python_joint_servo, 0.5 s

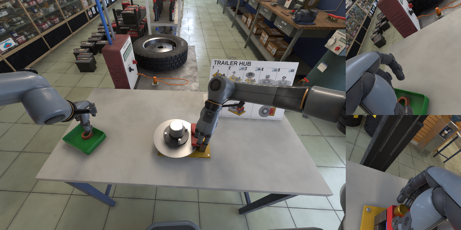R joints 69 62 -86 88 -56 81 61, 440 -148 966, 0 1 -100, -85 52 1, 24, tips 17 27 124, 25 67 125, 6 68 125, -13 40 65. L joints 111 101 -122 124 -119 50 -109, 490 303 1037, 1 0 -100, -97 -26 -1, 29, tips 18 -16 108, 27 -78 109, 6 -44 75, -13 -40 66. Torso joints 728. Head -2 49. Camera 129 -3 1480, 66 -2 -75, -4 -100 0
right.servo_j([1.204, 1.085, -1.507, 1.541, -0.970, 1.422, 1.073])
right.gripper.move(0.024)
right.move_thumb(0.017, 0.027, 0.124)
right.move_index(0.025, 0.067, 0.125)
right.move_middle(0.006, 0.068, 0.125)
right.move_ring(-0.013, 0.040, 0.065)
left.servo_j([1.931, 1.768, -2.132, 2.164, -2.080, 0.865, -1.899])
left.gripper.move(0.029)
left.move_thumb(0.018, -0.016, 0.108)
left.move_index(0.027, -0.078, 0.109)
left.move_middle(0.006, -0.044, 0.075)
left.move_ring(-0.013, -0.040, 0.066)
torso.move(0.728)
head.move(-0.038, 0.851)

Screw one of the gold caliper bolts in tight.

right.servo_j([1.374, 0.857, -1.601, 1.472, -1.265, 1.771, 0.403])
right.gripper.move(0.023)
right.move_thumb(0.016, 0.026, 0.124)
right.move_index(0.026, 0.067, 0.125)
right.move_middle(0.006, 0.067, 0.125)
right.move_ring(-0.013, 0.040, 0.067)
left.servo_j([1.930, 1.768, -2.133, 2.163, -2.080, 0.864, -1.899])
left.move_thumb(0.018, -0.015, 0.108)
head.move(-0.037, 0.850)
